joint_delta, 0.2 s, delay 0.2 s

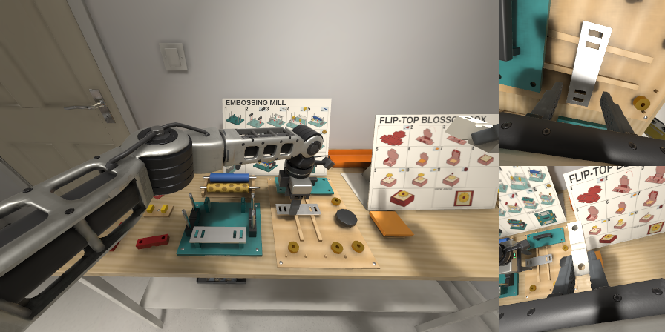R joints 123 95 -81 125 -88 92 30, 368 -394 316, 63 0 -78, 0 -100 0, 20. L joints 88 -14 -99 53 94 -82 -22, 463 -126 48, 1 0 -100, -100 0 -1, 60. Torso joints 359. Base. Head 0 37. Camera 127 0 440, 80 0 -61, 0 -100 0

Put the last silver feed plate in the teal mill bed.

R498504498504498496500480 L474494477486492527495500 T503 B500500500 E499500
